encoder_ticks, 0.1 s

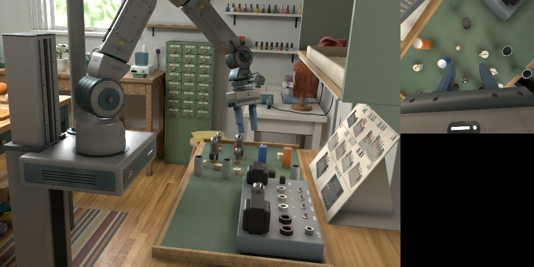R joints -50 23 -23 117 -9 37 77, 482 180 149, 20 -17 -96, -66 -75 -1, 46. Torso joints 568. Base. Camera 545 -1118 496, -16 95 -28, 98 17 4
1483,2306,1782,3375,1945,2470,2924,46,568,0,0,2048

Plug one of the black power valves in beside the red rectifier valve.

1418,2339,1796,3341,1952,2491,2996,46,568,0,0,2048
